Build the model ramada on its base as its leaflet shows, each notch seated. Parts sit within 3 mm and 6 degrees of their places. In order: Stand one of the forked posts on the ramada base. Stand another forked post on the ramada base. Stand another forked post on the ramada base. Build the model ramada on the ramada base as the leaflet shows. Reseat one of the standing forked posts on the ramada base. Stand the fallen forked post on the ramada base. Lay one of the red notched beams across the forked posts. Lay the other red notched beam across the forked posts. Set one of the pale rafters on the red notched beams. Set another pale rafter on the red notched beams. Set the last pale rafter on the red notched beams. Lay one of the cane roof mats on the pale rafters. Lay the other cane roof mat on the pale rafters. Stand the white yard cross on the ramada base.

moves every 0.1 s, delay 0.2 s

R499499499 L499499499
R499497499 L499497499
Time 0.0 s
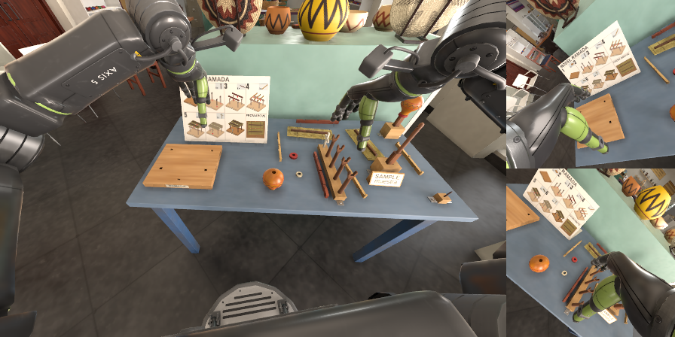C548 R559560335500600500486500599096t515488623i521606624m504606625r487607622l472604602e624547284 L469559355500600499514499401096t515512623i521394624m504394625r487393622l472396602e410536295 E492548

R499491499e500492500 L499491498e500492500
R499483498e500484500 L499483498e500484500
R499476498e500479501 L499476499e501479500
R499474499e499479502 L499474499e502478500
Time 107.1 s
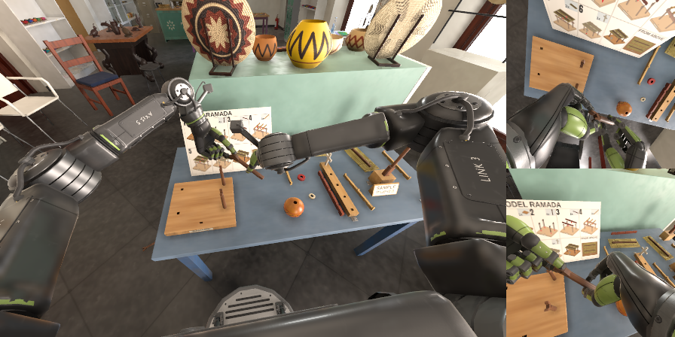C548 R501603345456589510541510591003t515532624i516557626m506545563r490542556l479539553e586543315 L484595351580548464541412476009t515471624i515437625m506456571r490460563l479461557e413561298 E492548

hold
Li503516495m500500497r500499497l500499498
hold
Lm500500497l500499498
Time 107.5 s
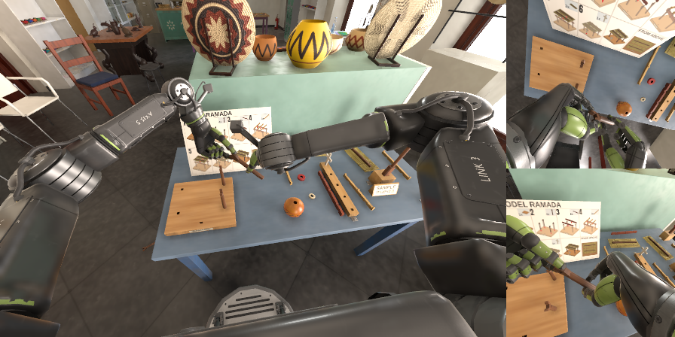C548 R501603345456589510541510591003t515532624i516557626m506545563r490542556l479539553e586543315 L484595351580548464541412476009t515470624i515437625m506456567r490460559l479460554e413561298 E492548

Lr499499498
hold
Lm500499499l500499499
hold
Lm500499499r500499499l501501501
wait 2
Lr500499500l501501501
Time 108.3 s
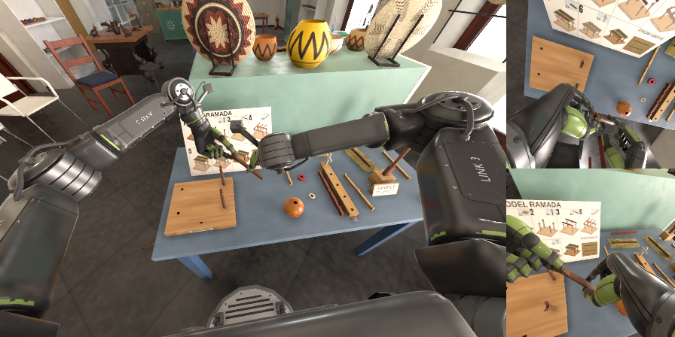C548 R501603345456589510541510591003t515532624i516557626m506545563r490542556l479539553e586543315 L484595351580548464541412476009t515470624i516436625m506455563r490458556l478458551e413561298 E492548

hold
Ll501501501
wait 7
Rt501507498i501494498l500499501
Rt500501500i500499500l500500501
Rt500498500i500502500l500501500
Rt500496500i500504500l500501500
Rt500490499i499513499m500500502r500499502l501500501
Rt500490500m500500504r500497503l500500502
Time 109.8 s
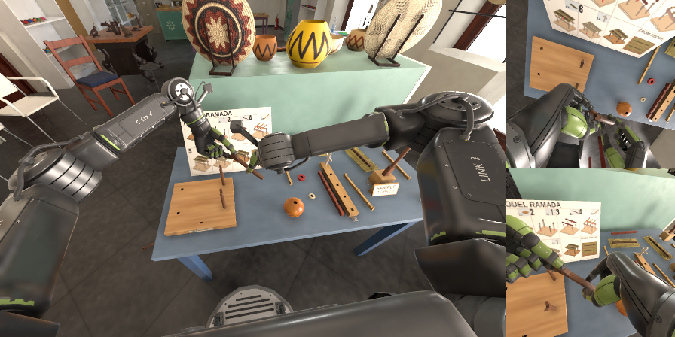C548 R501603345456589510541510591006t515530624i516559626m506545563r490543556l479539553e586543315 L484595351580548464541412476010t515470624i516437625m506455563r490457556l479460553e413561298 E492548

Rt500496500i499508500m500499504r500498506
Rm500498508r500499504l500501504
R501497498m500499507r500500503l500500503
R504492498m500500506r500500502l500500503
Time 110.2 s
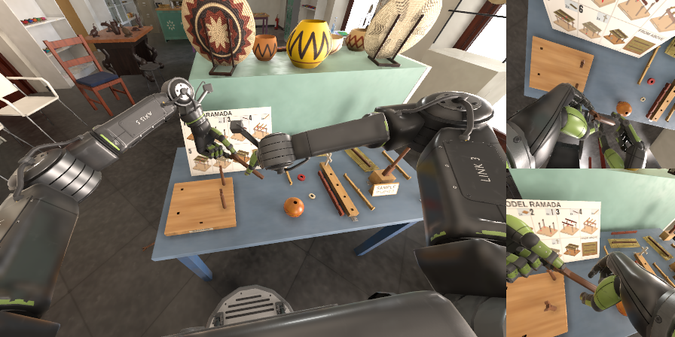C548 R501603345456589510541510591020t515522624i515570625m506544567r490540560l478539555e586543315 L484595351580548464541412476009t515470624i516436625m506455563r490457556l479460553e413561298 E492548

R509481497m500500502r500500502
R515469495m500500501r500500502l501500501
R516466495r500500502l501500501
R513472496r500500502
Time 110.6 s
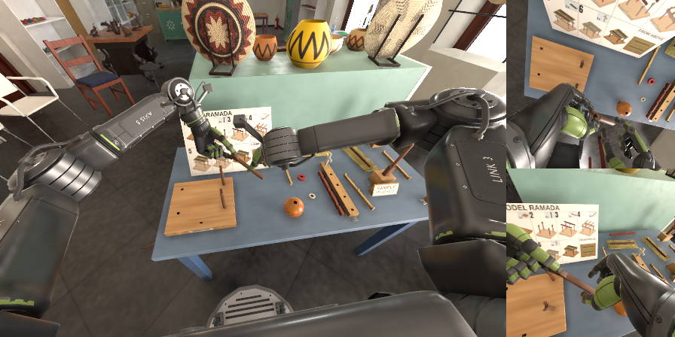C548 R503599344456589510541510591018t515523624i515571626m506543574r490540563l478540558e588541314 L484595351580548464541412476009t515470624i516436625m506455563r490457556l479460553e413561298 E492548

R508483497r500500502
R503493498 L499499499
R500498499
hold
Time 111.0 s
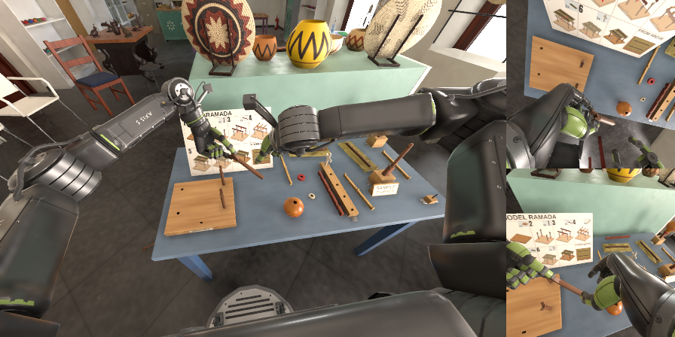C548 R509588343456589510541510591018t515523624i515571626m506543574r490540566l479540559e595536310 L484595351580548464541412476009t515470624i516436625m506455563r490457556l479460553e413561298 E492548

hold
hold
hold
L490493501502503503500
L480487504503506506500
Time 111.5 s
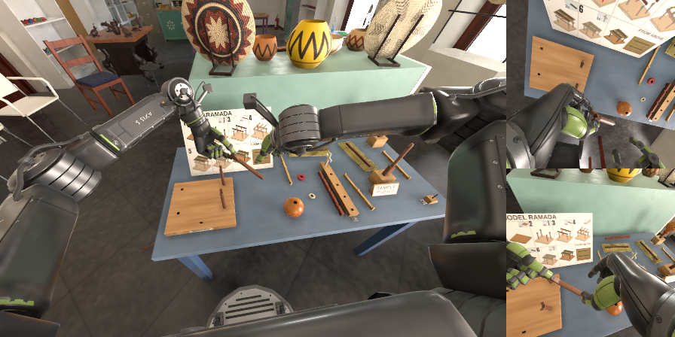C548 R509587343456589510541510591018t515523624i515571626m506543574r490540566l479540559e595535310 L484595351580548464541412476009t515470624i516436625m506455563r490457556l479460553e413561298 E492548

L470482506505509509500
L463478508507511511500
L460476509508512512500
L461476508508512512500
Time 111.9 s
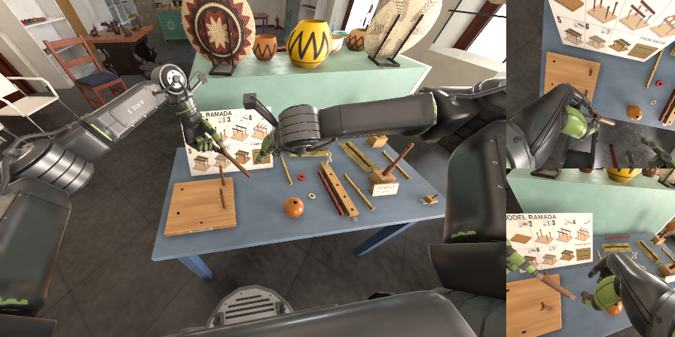C548 R509588343456589510541510591018t515523624i515571626m506543574r490540566l479540559e595535310 L476591352573556460546417468009t515470624i516436625m506455563r490457556l479460553e413556298 E492548

L461477507509512511500
L461477507509512510500
L460477508510512510500
L460479508510512510500
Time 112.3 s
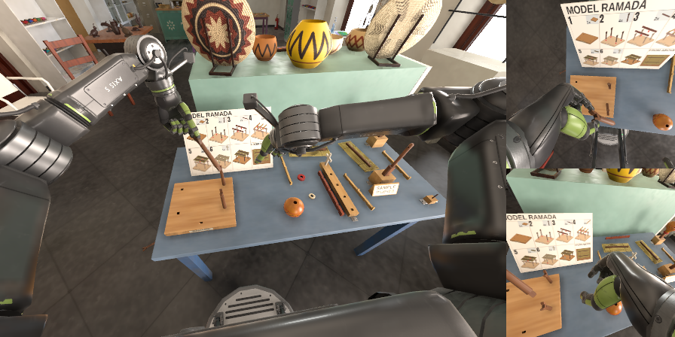C548 R509588343456589510541510591018t515523624i515571626m506543574r490540566l479540559e595535310 L455580357551574457552433447009t515470624i516436625m506455563r490457556l479460553e411546297 E492548

L459485507510511510500
L457492507511511509500
L460505507512512508500
L465519506512512508500
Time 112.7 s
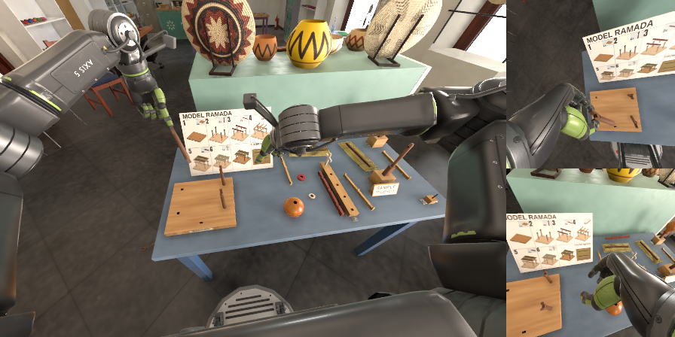C548 R509588343456589510541510591018t515523624i515571626m506543574r490540566l479540559e595535310 L436573361532586461549450429009t515470624i516436625m506455563r490457556l479460553e407539294 E492548

L475532504512512508500
L485540502513512507500
L493544499513512506500
L498546498513511505500
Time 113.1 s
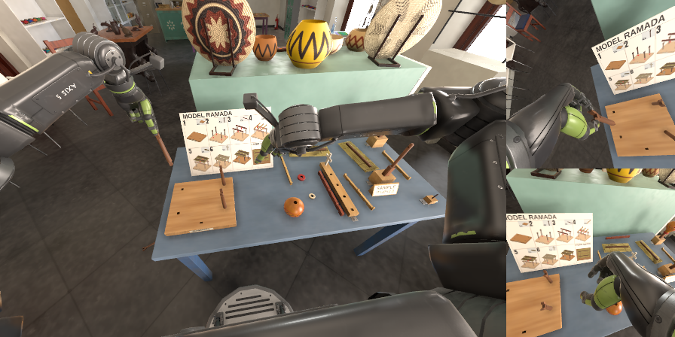C548 R509587343456589510541510591018t515523624i515571626m506543574r490540566l479540559e595536310 L422584365515595473539469413009t515470624i516436625m506455563r490457556l479460553e397544287 E492548

L501546497513511505500
L501544497513511504500
L501537498511509503500
L501528498508507502500
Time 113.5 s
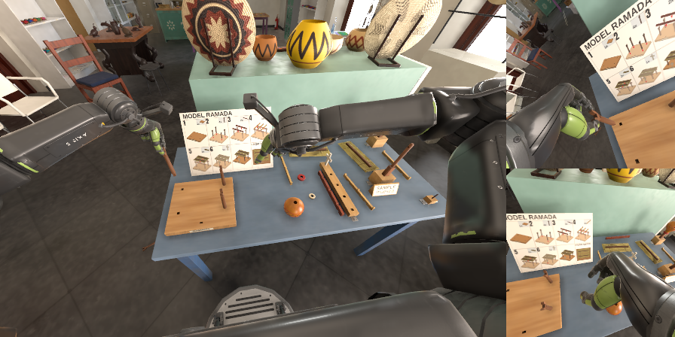C548 R509587343456589510541510591018t515523624i515571626m506543574r490540566l479540559e595536310 L421605365504599490524490403009t515470624i516436625m506455563r490457556l479460553e388555279 E492548

L501517498
L500509499
L500503499
L501500499
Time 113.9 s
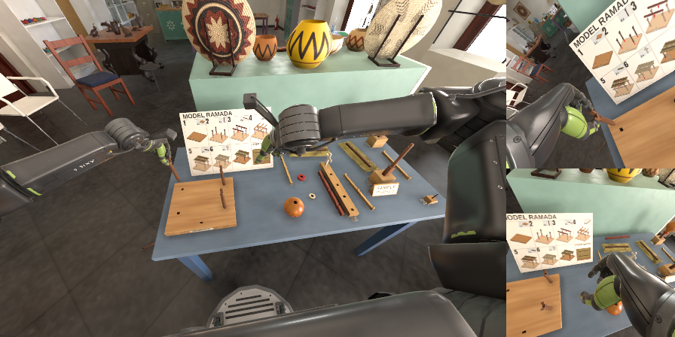C548 R509587343456589510541510591018t515523624i515571626m506543574r490540566l479540559e595536310 L421616365501600500516500401009t515470624i516436625m506455563r490457556l479460553e385562274 E492548

hold
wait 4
L502498500
hold
hold
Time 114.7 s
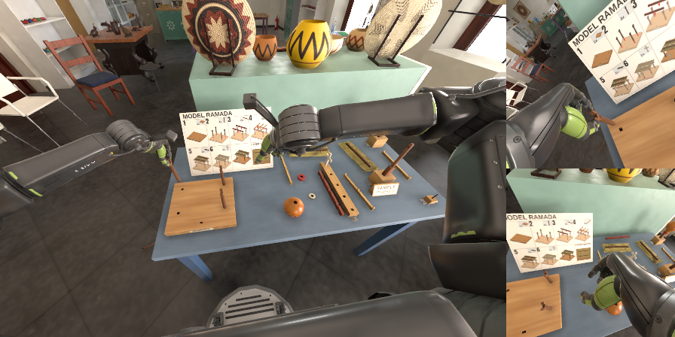C548 R509588343456589510541510591018t515523624i515571626m506543574r490540566l479540559e595536310 L420617365501600500516499401009t515470624i516436625m506455563r490457556l479460553e385562274 E492548

hold
hold
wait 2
L501504495
L502510491501501501500
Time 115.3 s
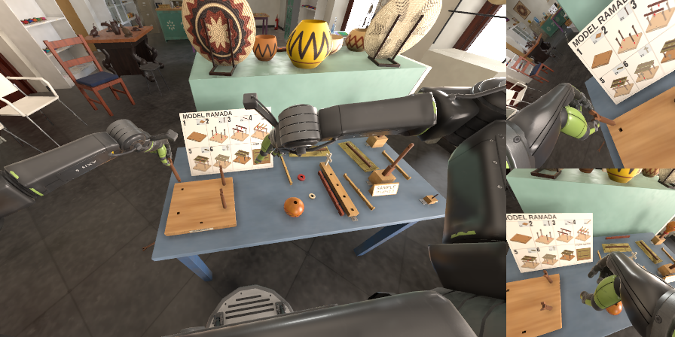C548 R509587343456589510541510591018t515523624i515571626m506543574r490540566l479540559e595536310 L421617365501600500516499401009t515470624i516436625m506455563r490457556l479460553e385562274 E492548

L502513489
L503513490
L502511494
L501509498
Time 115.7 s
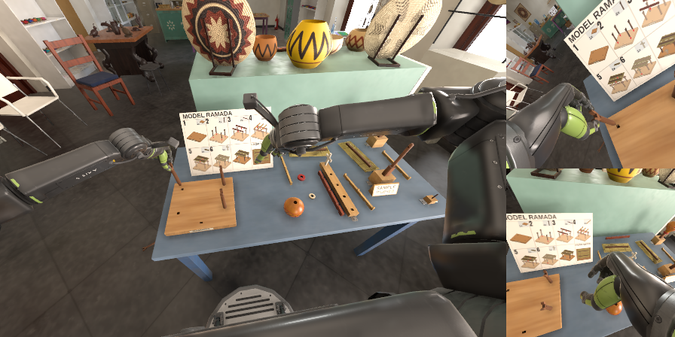C548 R509587343456589510541510591018t515523624i515571626m506543574r490540566l479540559e595536310 L421621362500600500515500401009t515470624i516436625m506455563r490457556l479460553e384564273 E492548

L500505500
L501503499
hold
hold
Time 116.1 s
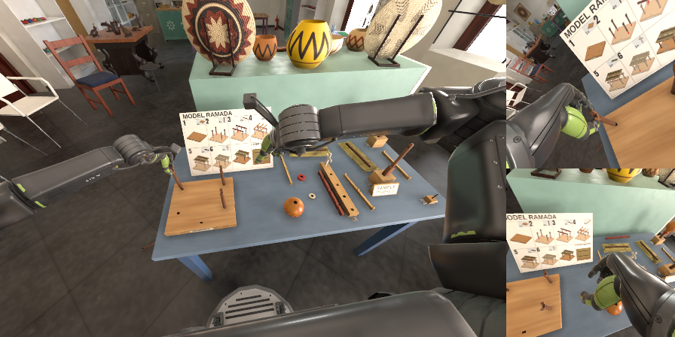C548 R509588343456589510541510591018t515523624i515571626m506543574r490540566l479540559e595536310 L421625361500600500515500401009t515470624i516436625m506455563r490457556l479460553e384565272 E492548

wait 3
L500500499
L500502499
L501503499
L501503499
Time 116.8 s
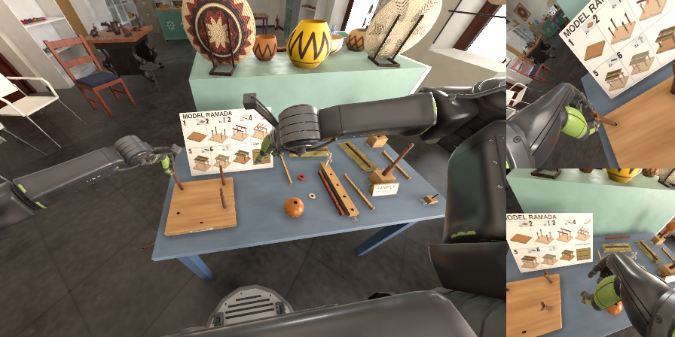C548 R509588343456589510541510591018t515523624i515571626m506543574r490540566l479540559e595536310 L422626361500600500515500401009t515470624i516436625m506455563r490457556l479460553e384566272 E492548

L501503499
hold
L501500500
hold
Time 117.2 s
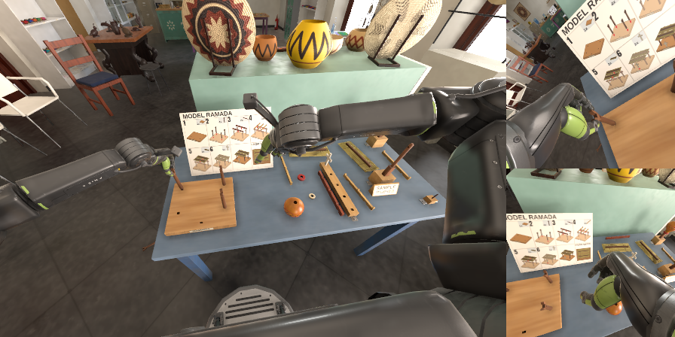C548 R509588343456589510541510591018t515523624i515571626m506543574r490540566l479540559e595536310 L422628361500600500515500401009t515470624i516436625m506455563r490457556l479460553e384567272 E492548

hold
hold
L500502499
L500506499
L501507499
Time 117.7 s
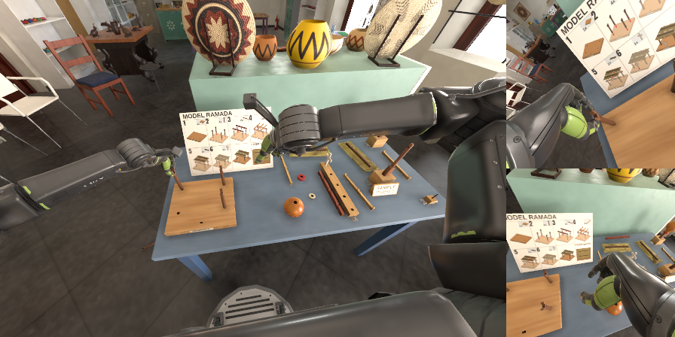C548 R509588343456589510541510591018t515523624i515571626m506543574r490540566l479540559e595536310 L422628361500600500515500401009t515470624i516436625m506455563r490457556l479460553e384567272 E492548

L501504499
hold
hold
Lt501488497i501512497l500501501
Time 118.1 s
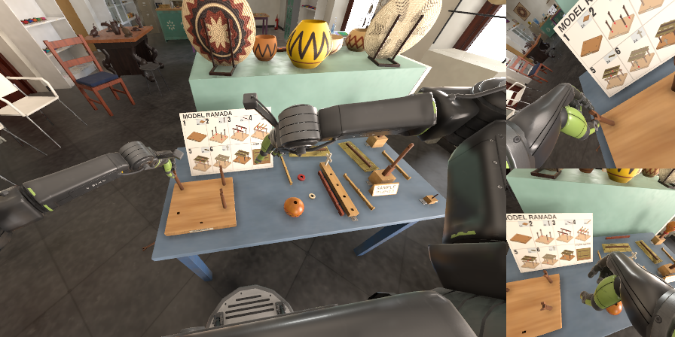C548 R509588343456589510541510591018t515523624i515571626m506543574r490540566l479540559e595536310 L422631361501600500515500401009t515470624i516436625m506455563r490457556l479460553e385568272 E492548

L500498499t500496499i500504499
Lt500501500i500499500l500499500
Lt500503500i500497500l500499500
Lt500505500i500495500
L501497499t500509500i500491500m500501505r500502503l501501502
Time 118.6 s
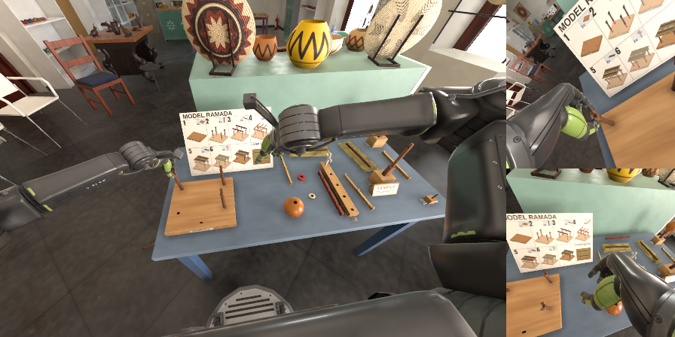C548 R509588343456589510541510591018t515523624i515571626m506543574r490540566l479540559e595536310 L422631361500600500515500401011t515471624i516435626m506455563r490457556l479461553e384568272 E492548

L501491498i500493500m500501506r500501503l501502503
L501483499m500500506r500502506l501500505
L501474499m500500506r500501504
L501466497500501500500m500500505r500500502l500499503
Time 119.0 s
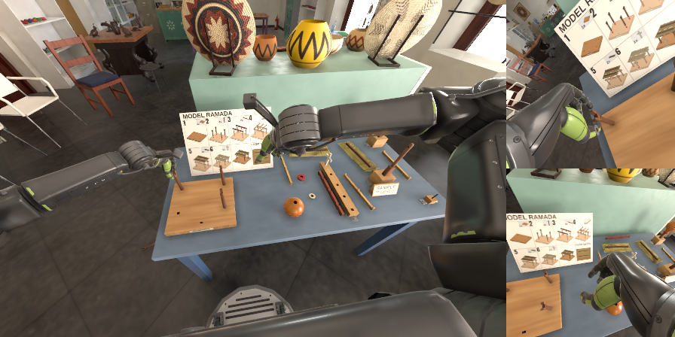C548 R509588343456589510541510591018t515523624i515571626m506543574r490540566l479540559e595536310 L422629361500600500515500401022t514479624i516427626m506456567r490458558l479461555e384567272 E492548

L500465487500502500500m500501504r500500502
L499467476500503500500r500500502
L498470467499504500500m500500501l500500501
L498473463499505500500r500500502
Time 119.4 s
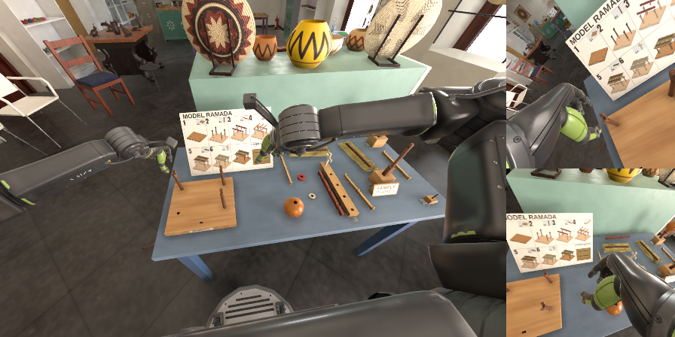C548 R509588343456589510541510591018t515523624i515571626m506543574r490540566l479540559e595536310 L422617359500600501514500401025t514481624i516426625m506456573r490459562l479461559e382562270 E492548

L498479467499504500500
L499485475499503500500
L500490483r500501501
L500493489500501500500
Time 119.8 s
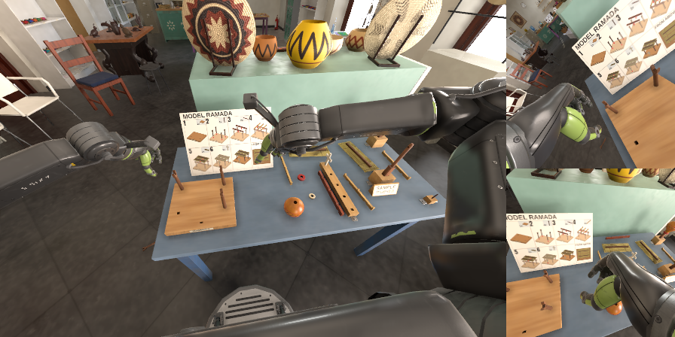C548 R509587343456589510541510591018t515523624i515571626m506543574r490540566l479540559e595536310 L421605345500600500508500400025t514481624i516426625m506456574r490459565l478461560e375557259 E492548

L500496494500501500500
hold
hold
hold
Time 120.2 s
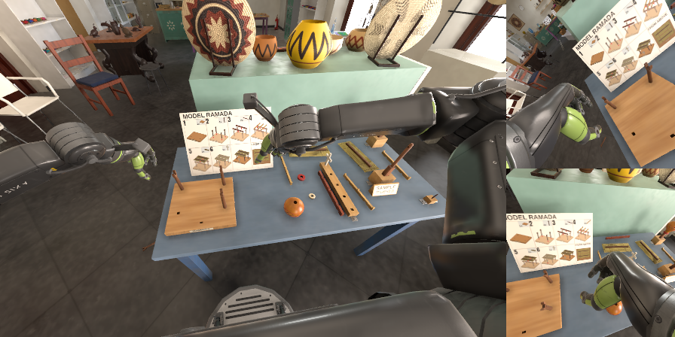C548 R509588343456589510541510591018t515523624i515571626m506543574r490540566l479540559e595536310 L420602340500600500506500400025t514481624i516426625m506456574r490460566l478461560e373556255 E492548

E507500
E527501
E558502
E591503
E619504
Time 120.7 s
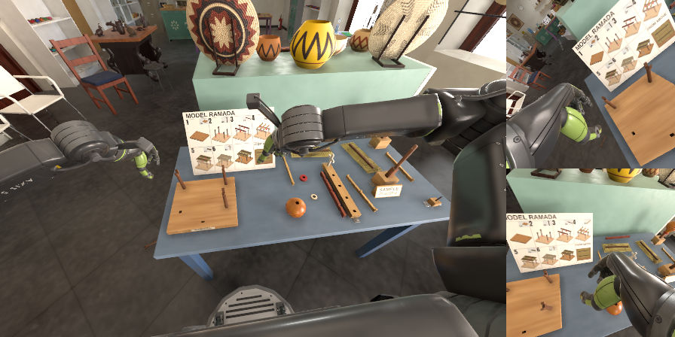C548 R513588343456589512544510589018t515523624i515571626m506543574r490540566l479540559e598536307 L424602342500600500502500400025t514481624i516426625m506456574r490460566l478461560e374556259 E494548

E638505
E647505
E644505
E630504
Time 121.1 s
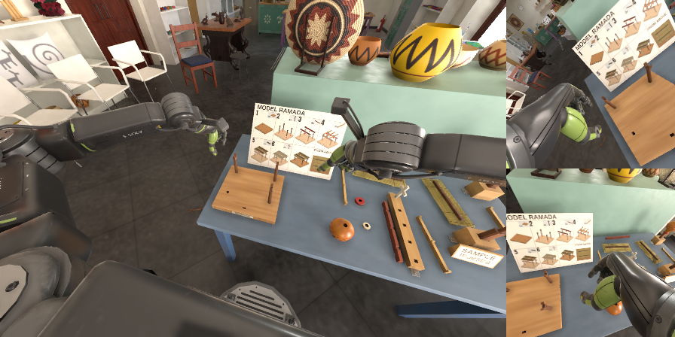C549 R562587327466589530579510560018t515523624i515571626m506543574r490540566l479540559e622535256 L482602366500600500457500410025t514481624i516426625m506456574r490460566l478461560e401556314 E520549

E606503
E573502
hold
hold
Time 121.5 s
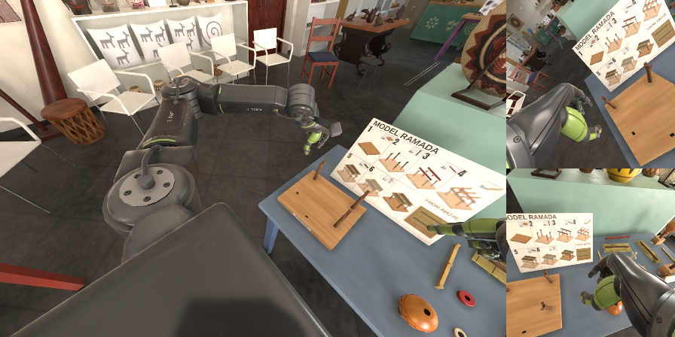C550 R605587278488589544599510506018t515523624i515571626m506543574r490540566l479540559e616535186 L560602355500600500414500449025t514481624i516426625m506456574r490460566l478461560e464556356 E554550

hold
hold
hold
hold
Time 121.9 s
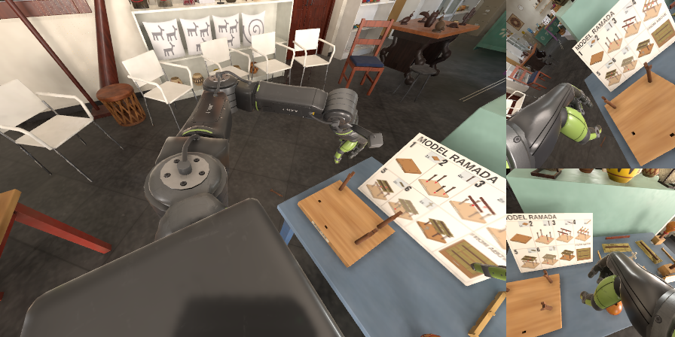C550 R610587264494589545599510493018t515523624i515571626m506543574r490540566l479540559e609535171 L577602346500600500408500461025t514481624i516426625m506456574r490460566l478461560e481556361 E562550

hold
B500501500
B500505501
B501512502
B502519503
L498500503500500500500 B503526504
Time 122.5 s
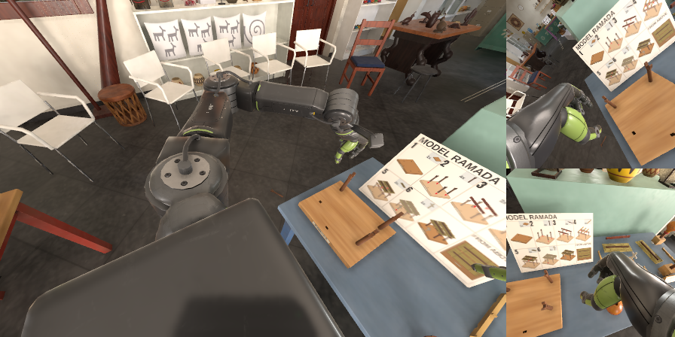C550 R610587264494589545599510492018t515523624i515571626m506543574r490540566l479540559e608535171 L577602346500600500408500461025t514481624i516426625m506456574r490460566l478461560e481556361 E562550

L498500503 B503532505
B503538505
B503543506
B504547507
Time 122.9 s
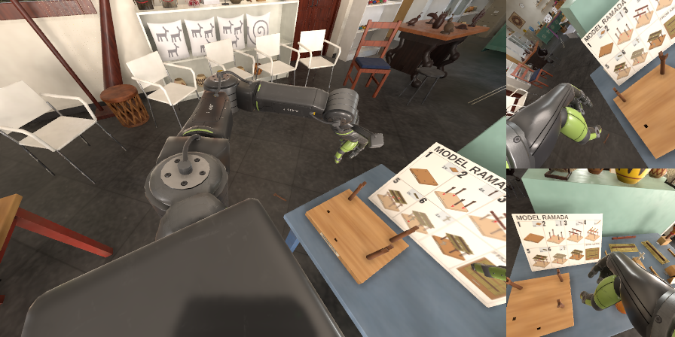C550 R610587264494589545599510493018t515523624i515571626m506543574r490540566l479540559e609535170 L577602346499600500408499461025t514481624i516426625m506456574r490460566l478461560e482556359 E562550

B505551508
B505555509
B504558509
B505560509
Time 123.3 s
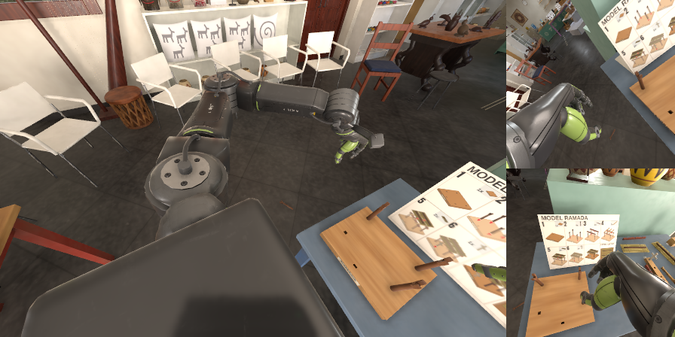C550 R611587264494589545599510492018t515523624i515571626m506543574r490540566l479540559e608535172 L577602346500600500408500461025t514481624i516426625m506456574r490460566l478461560e481556361 E562550

B505562510
B505562510
B505561509
B505561509
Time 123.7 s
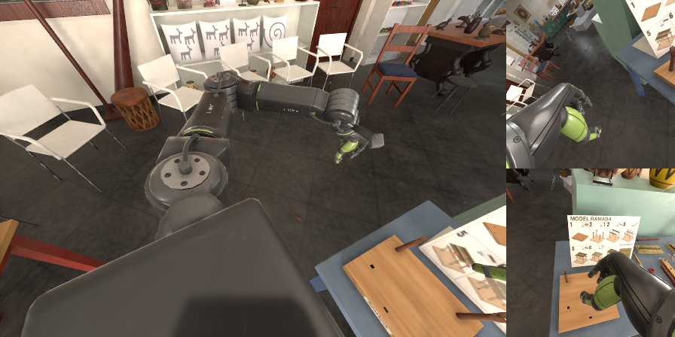C550 R610587263494589545599510492018t515523624i515571626m506543574r490540566l479540559e608535171 L577602346500600500408500461025t514481624i516426625m506456574r490460566l478461560e481555361 E562550

B505559509
B505557509
B504554508
B504550508
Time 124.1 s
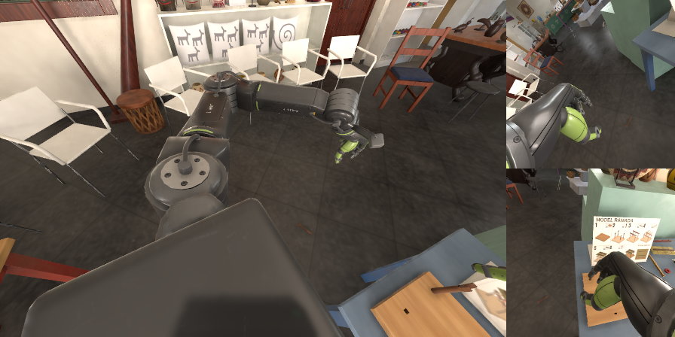C550 R611587263494589545599510492018t515523624i515571626m506543574r490540566l479540559e609535171 L577602345500600500408500461025t514481624i516426625m506456574r490460566l478461560e481555360 E562550

B504545507
B504541506
B503536505
B502530505
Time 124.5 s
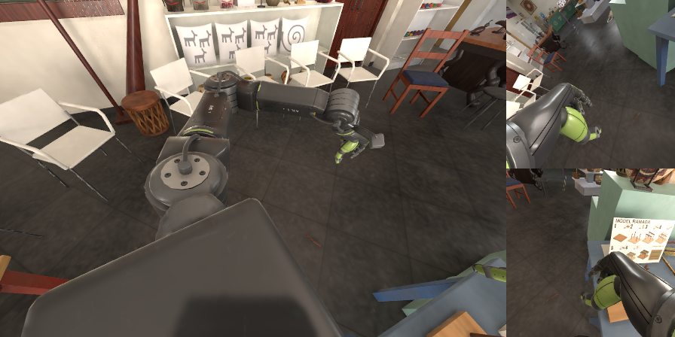C550 R611587263495589545599510492018t515523624i515571626m506543574r490540566l479540559e610535168 L577602345500600500408500461025t514481624i516426625m506456574r490460566l478461560e483555358 E562550

B502523504
B502517503
B501510501
B501504501
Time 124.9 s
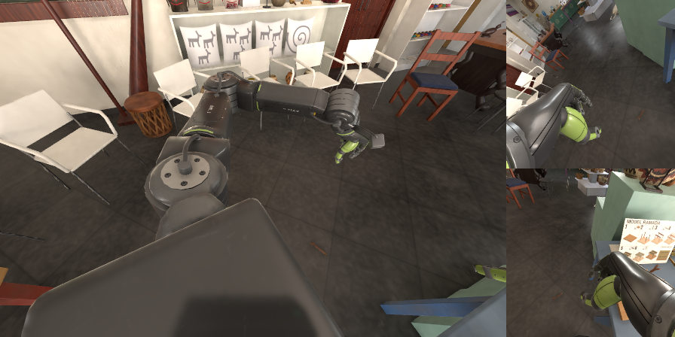C550 R611587263495589545599510492018t515523624i515571626m506543574r490540566l479540559e609535169 L577602345500600500408500461025t514481624i516426625m506456574r490460566l478461560e483555359 E562550

B504502505
B511504513
B519508522
B527512530
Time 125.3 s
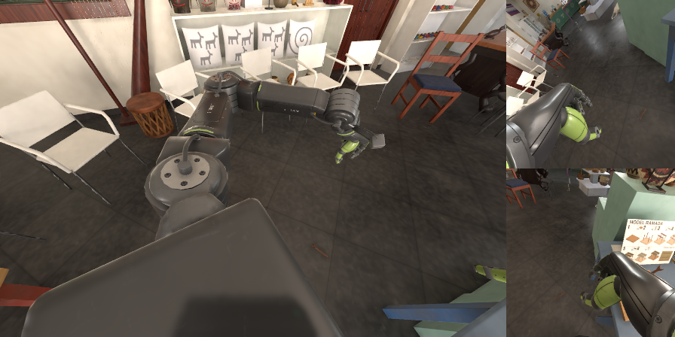C550 R611587263495589545599510492018t515523624i515571626m506543574r490540566l479540559e608535170 L577601345500600500408500461025t514481624i516426625m506456574r490460566l478461560e483556361 E562550

B533515537
B539517544
B543520550
B547522554
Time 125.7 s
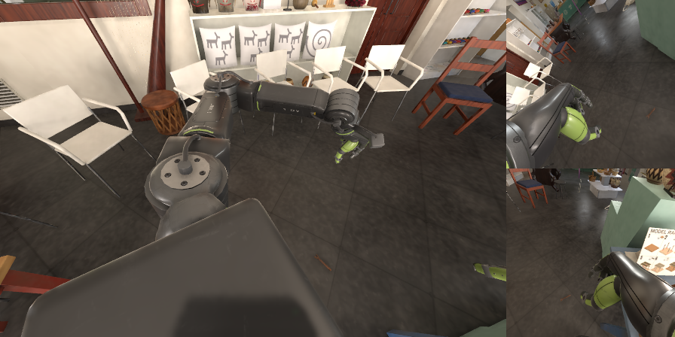C550 R611587264494589545599510492018t515523624i515571626m506543574r490540566l479540559e606535168 L577602346500600500408500461025t514481624i516426625m506456574r490460566l478461560e483556360 E562550

B550524558
B553525561
B555526563
B554525563
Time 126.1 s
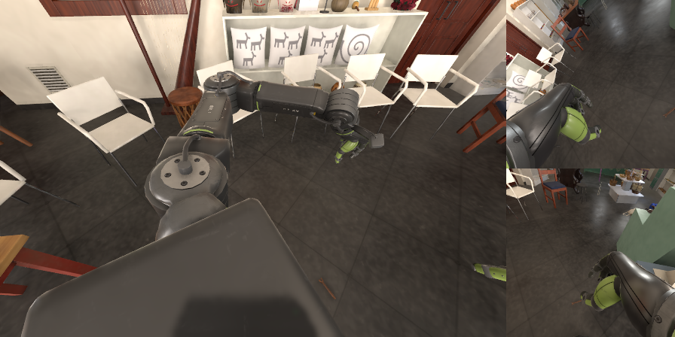C550 R611587264494589545599510492018t515523624i515571626m506543574r490540566l479540559e608535172 L577602346500600500408500461025t514481624i516426625m506456574r490460566l478461560e481556361 E562550

B553525561
B551525559
B548523556
B545521552
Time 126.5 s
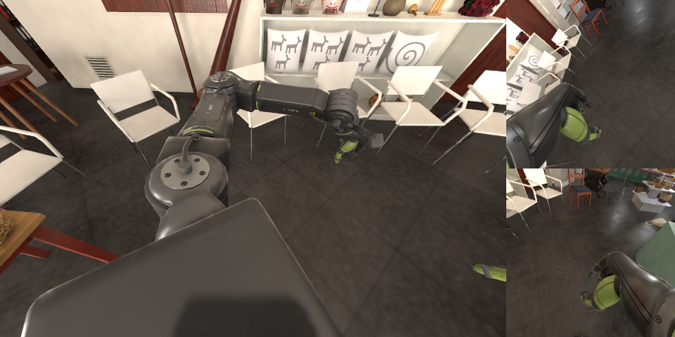C550 R610587263494589545599510492018t515523624i515571626m506543574r490540566l479540559e604535166 L576602345500600500408499461025t514481624i516426625m506456574r490460566l478461560e481555358 E562550

B540518546
B534515539
B528512533
B522510525
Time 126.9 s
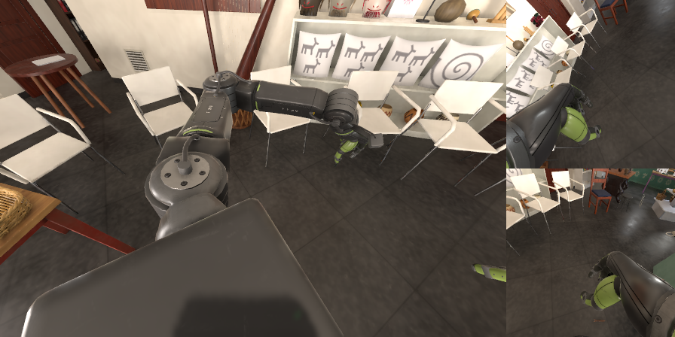C550 R610587263494589545599510492018t515523624i515571626m506543574r490540566l479540559e605535167 L576602345500600500408499461025t514481624i516426625m506456574r490460566l478461560e481555358 E562550

B515506516
B507503507
hold
hold
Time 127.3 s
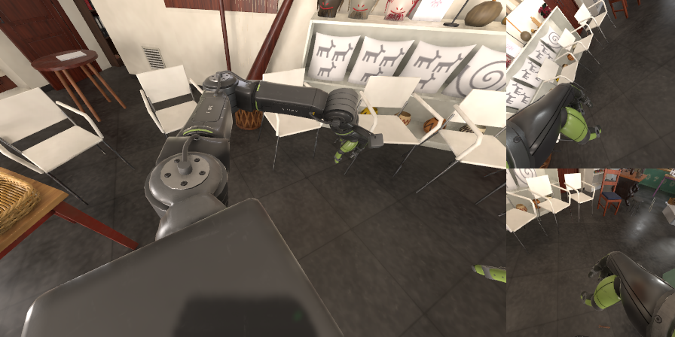C550 R610587263494589545599510492018t515523624i515571626m506543574r490540566l479540559e607535169 L576602345500600500408500461025t514481624i516426625m506456574r490460566l478461560e480555359 E562550

hold
hold
hold
hold
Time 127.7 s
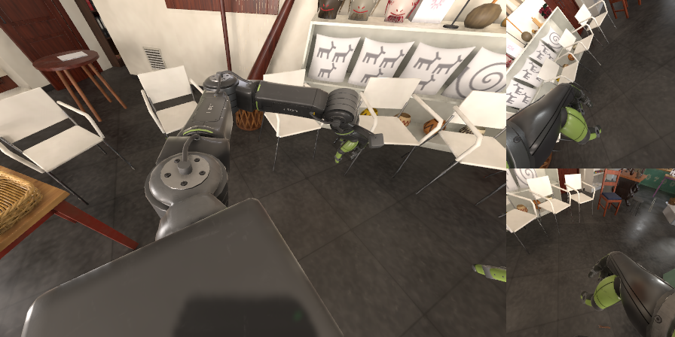C550 R611587263495589545599510492018t515523624i515571626m506543574r490540566l479540559e609535171 L577601346500600500408500461025t514481624i516426625m506456574r490460566l478461560e482555361 E562550

hold
hold
hold
hold
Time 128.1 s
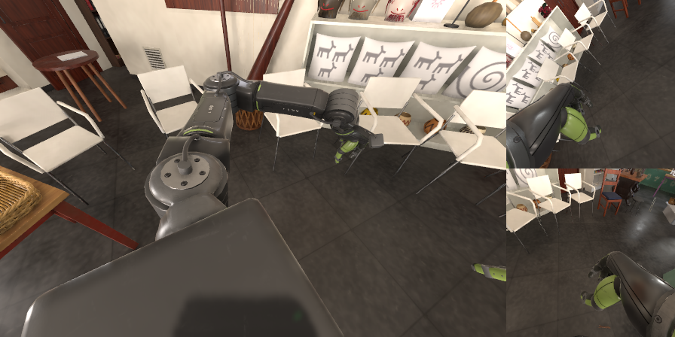C550 R610587263494589545599510492018t515523624i515571626m506543574r490540566l479540559e608535171 L577602345500600500408500461025t514481624i516426625m506456574r490460566l478461560e481555361 E562550

R499500499
R498502501501501502500
R495505502503502505500
R493507504505502508500
